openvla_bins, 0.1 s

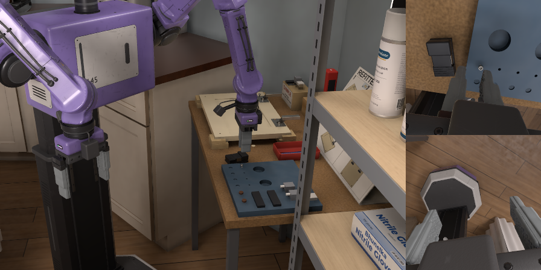R -263 105 1071, -1 90 44, -67 32 -66, 94. L 129 33 1485, 0 89 45, 15 45 -88, 21. Base. Camera 1548, 1 -90 -44

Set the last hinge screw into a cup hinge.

128 128 128 128 128 128 255 128 129 128 128 128 128 57 128 128 128
